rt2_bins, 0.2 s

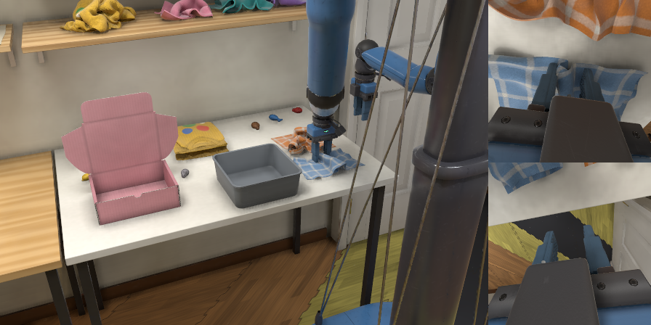R 477 -171 913, 0 -1 -100, 100 -1 0, 38. L 453 -3 794, 0 0 -100, 0 -100 0, 34. Base. Camera -831 763 1584, 82 -31 -48, -37 -93 -3

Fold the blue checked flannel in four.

0 128 128 128 128 128 128 151 128 128 132 128 128 128 163 128 128 128
